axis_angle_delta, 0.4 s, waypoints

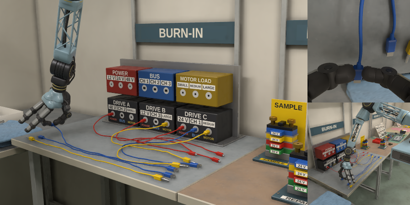R 585 329 899, -7 38 -92, -100 0 8, 8, tips 0 -17 158, 30 121 160, 0 14 159, -30 126 156. Camera -127 -1266 1330, 62 76 -20, 77 -63 -3

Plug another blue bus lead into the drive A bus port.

position: 7.5 -2.9 3.2; rotation: -0.01 -0.01 -1.00 26.0; gripper: 0.0; thumb: 0.0 1.7 -1.1; index: 0.0 0.0 0.0; middle: 0.0 -2.7 -1.8; ring: 0.0 0.0 0.0
